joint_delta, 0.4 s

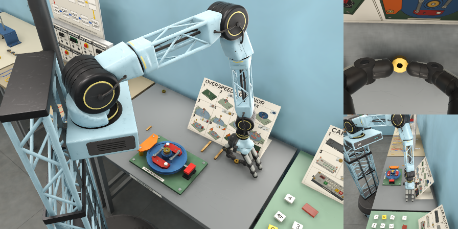R joints -20 76 -11 95 49 13 19, 663 115 14, 1 -1 -100, 64 -77 1, 17, tips 0 -22 158, 30 109 169, 0 18 160, -30 111 168. Torso joints 812. Base. Camera 132 -741 1151, 17 73 -66, 97 -22 0

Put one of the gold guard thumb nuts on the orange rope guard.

R500490504513496495493485t500509496i500490505m500487493r500489507 B500500500
